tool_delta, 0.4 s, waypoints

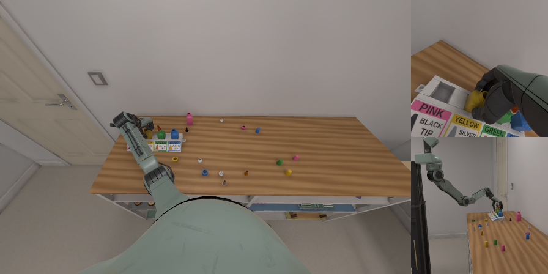R -388 681 605, -1 100 1, 17 -1 98, 37, tips 15 26 148, 32 81 149, 9 83 150, -14 51 67. Base. Head 5 50. Camera 759, 0 77 64, 100 0 0

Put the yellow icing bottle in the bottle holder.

R496500531501499503485t508538488i497484495m499482494r500499501 B500500500 E501500
